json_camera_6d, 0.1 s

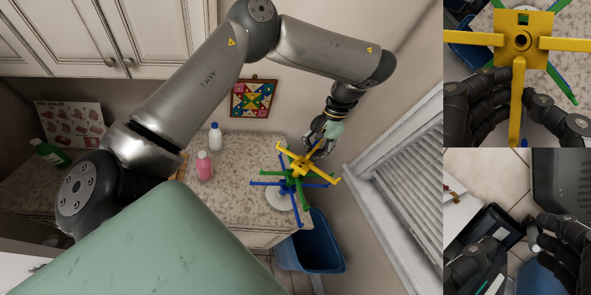R 239 963 620, 0 68 74, -71 -52 47, 40, tips 0 -30 145, 23 28 146, 0 28 146, -23 28 146. L 343 12 556, 0 74 67, -67 -50 55, 6, tips 0 12 145, 23 -12 146, 0 -12 146, -23 -11 147. Base. Head 45 48. Camera 1663, 0 -67 -74
{"right": {"position": [0.239, 0.963, 0.620], "rotation": [-0.702, 0.522, -0.484, -0.712, -0.520, 0.472], "gripper": 0.040, "thumb": [0.000, -0.030, 0.145], "index": [0.023, 0.028, 0.146], "middle": [0.000, 0.028, 0.146], "ring": [-0.023, 0.028, 0.146]}, "left": {"position": [0.343, 0.012, 0.556], "rotation": [-0.745, 0.448, -0.494, -0.667, -0.501, 0.552], "gripper": 0.006, "thumb": [0.000, 0.012, 0.145], "index": [0.023, -0.012, 0.146], "middle": [0.000, -0.012, 0.146], "ring": [-0.023, -0.011, 0.147]}, "base": [0.000, 0.000, 0.000], "head": [0.780, 0.838]}

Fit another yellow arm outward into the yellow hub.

{"right": {"position": [0.239, 0.963, 0.620], "rotation": [-0.702, 0.522, -0.485, -0.712, -0.520, 0.471], "gripper": 0.040, "thumb": [0.000, -0.030, 0.145], "index": [0.023, 0.028, 0.146], "middle": [0.000, 0.028, 0.146], "ring": [-0.023, 0.028, 0.146]}, "left": {"position": [0.343, 0.016, 0.560], "rotation": [-0.745, 0.448, -0.494, -0.667, -0.501, 0.552], "gripper": 0.000, "thumb": [0.000, -0.012, 0.132], "index": [0.023, 0.002, 0.140], "middle": [0.000, 0.003, 0.139], "ring": [-0.023, 0.005, 0.140]}, "base": [0.000, 0.000, 0.000], "head": [0.778, 0.838]}
